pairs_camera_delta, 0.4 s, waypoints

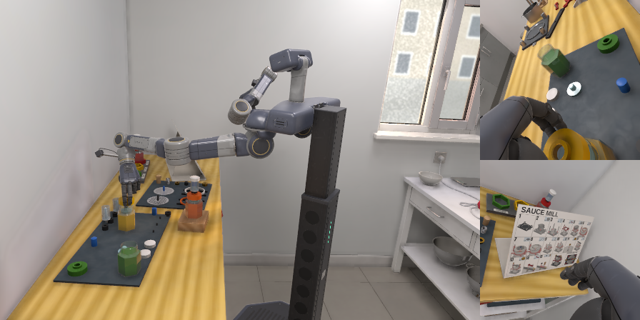R 30 -247 1921, -5 95 30, -86 -20 48, 96, tips 15 -12 123, 21 106 124, 4 106 125, -13 107 122, -28 104 102. L -450 155 1447, -6 95 29, -40 -29 87, 52, tips 15 -13 124, 24 -80 125, 6 -80 125, -10 -42 56, -22 -42 51. Base. Camera 739, 6 -95 -30

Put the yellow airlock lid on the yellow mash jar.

R: position x=+0 y=+0 z=-1 | L: position x=-1 y=+4 z=+0 rotation rx=+0.1 ry=+0.1 rz=+0.0 grip=-15 thumb thumb_x=+3 thumb_y=-30 thumb_z=-6 index index_x=-2 index_y=+15 index_z=-2 middle middle_x=+0 middle_y=+16 middle_z=-3 ring ring_x=+0 ring_y=+0 ring_z=+0 little little_x=+0 little_y=+0 little_z=+0 | base forward=+0 left=+0 turn_left=+0.0
